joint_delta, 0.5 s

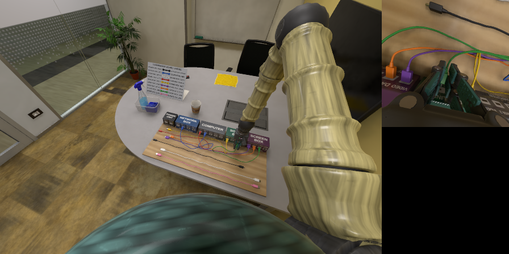R joints 116 17 -8 108 -2 -7 12, 622 -409 68, -1 -1 -100, 48 88 -1, 11. Torso joints 791. Camera 128 -12 887, 65 -10 -75, -15 -99 0

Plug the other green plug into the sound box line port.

R498500501498500501500489
